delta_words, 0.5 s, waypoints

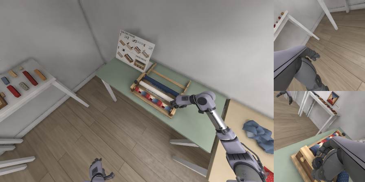R 315 694 234, 1 100 0, -97 1 24, 41, tips 15 19 124, 23 75 125, 5 75 125, -11 40 66, -27 38 60. L -250 844 -181, -1 97 -26, 58 -20 -79, 96, tips 15 12 123, 26 -105 124, 5 -106 125, -16 -106 122, -40 -102 103. Base. Camera 1597, 0 88 47, 100 0 0

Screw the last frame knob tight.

R right 0 close 9t500505500i500496500m500494500r500500499l500500500 L right 0
